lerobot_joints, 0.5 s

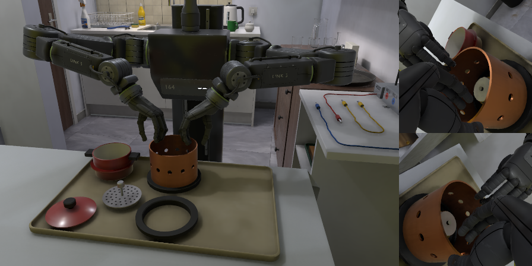R joints 108 46 -109 125 93 -39 -17, 425 -43 130, 24 1 -97, 0 100 1, 26, tips 12 20 104, 18 58 105, 3 59 105, -11 59 102, -23 60 92. L joints 96 55 -94 126 94 -49 -24, 425 82 131, 24 0 -97, 0 100 0, 26, tips 13 -20 104, 18 -59 105, 3 -58 105, -11 -59 102, -23 -61 92. Torso joints 596. Base. Camera 1182 211 503, -90 -14 -41, -16 99 0
{"right_j1.pos": 108.2, "right_j2.pos": 46.0, "right_j3.pos": -108.8, "right_j4.pos": 124.7, "right_j5.pos": 93.3, "right_j6.pos": -39.0, "right_j7.pos": -16.7, "right_grip.pos": 32, "right_thumb_x.pos": 12.5, "right_thumb_y.pos": 20.0, "right_thumb_z.pos": 104.2, "right_index_x.pos": 17.5, "right_index_y.pos": 58.0, "right_index_z.pos": 104.8, "right_middle_x.pos": 3.3, "right_middle_y.pos": 58.7, "right_middle_z.pos": 105.3, "right_ring_x.pos": -10.9, "right_ring_y.pos": 59.2, "right_ring_z.pos": 101.8, "right_little_x.pos": -22.7, "right_little_y.pos": 60.1, "right_little_z.pos": 91.9, "left_j1.pos": 95.6, "left_j2.pos": 54.7, "left_j3.pos": -94.2, "left_j4.pos": 126.0, "left_j5.pos": 93.6, "left_j6.pos": -49.4, "left_j7.pos": -24.0, "left_grip.pos": 33, "left_thumb_x.pos": 12.7, "left_thumb_y.pos": -19.6, "left_thumb_z.pos": 104.4, "left_index_x.pos": 17.6, "left_index_y.pos": -58.5, "left_index_z.pos": 105.3, "left_middle_x.pos": 3.4, "left_middle_y.pos": -58.3, "left_middle_z.pos": 105.1, "left_ring_x.pos": -10.7, "left_ring_y.pos": -59.1, "left_ring_z.pos": 102.3, "left_little_x.pos": -22.7, "left_little_y.pos": -61.1, "left_little_z.pos": 91.9, "t1.pos": 596.0, "forward.pos": 0.0, "left.pos": 0.0, "turn_left.pos": 0.0}

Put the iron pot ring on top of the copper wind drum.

{"right_j1.pos": 101.4, "right_j2.pos": 35.3, "right_j3.pos": -101.6, "right_j4.pos": 96.1, "right_j5.pos": 115.8, "right_j6.pos": -49.7, "right_j7.pos": -40.0, "right_grip.pos": 32, "right_thumb_x.pos": 12.4, "right_thumb_y.pos": 20.1, "right_thumb_z.pos": 104.2, "right_index_x.pos": 17.5, "right_index_y.pos": 58.1, "right_index_z.pos": 104.8, "right_middle_x.pos": 3.3, "right_middle_y.pos": 58.8, "right_middle_z.pos": 105.3, "right_ring_x.pos": -10.9, "right_ring_y.pos": 59.3, "right_ring_z.pos": 101.8, "right_little_x.pos": -22.5, "right_little_y.pos": 60.0, "right_little_z.pos": 91.3, "left_j1.pos": 92.4, "left_j2.pos": 45.1, "left_j3.pos": -89.3, "left_j4.pos": 98.3, "left_j5.pos": 111.4, "left_j6.pos": -59.2, "left_j7.pos": -44.2, "left_grip.pos": 33, "left_thumb_x.pos": 12.8, "left_thumb_y.pos": -19.3, "left_thumb_z.pos": 104.2, "left_index_x.pos": 17.5, "left_index_y.pos": -59.4, "left_index_z.pos": 105.0, "left_middle_x.pos": 4.0, "left_middle_y.pos": -58.1, "left_middle_z.pos": 105.1, "left_ring_x.pos": -10.8, "left_ring_y.pos": -58.7, "left_ring_z.pos": 102.4, "left_little_x.pos": -22.7, "left_little_y.pos": -61.3, "left_little_z.pos": 91.9, "t1.pos": 596.5, "forward.pos": 0.0, "left.pos": -0.1, "turn_left.pos": 0.0}
